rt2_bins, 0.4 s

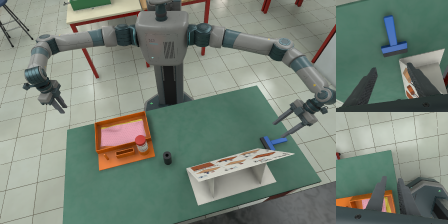R 536 -520 209, 0 0 -100, -100 0 0, 26. L 556 653 125, 20 -51 -84, 96 28 6, 73. Base. Camera 1145 173 1096, -57 -10 -82, -9 99 -6

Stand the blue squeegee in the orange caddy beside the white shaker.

0 128 128 128 128 128 128 203 127 146 126 121 133 136 110 128 128 128
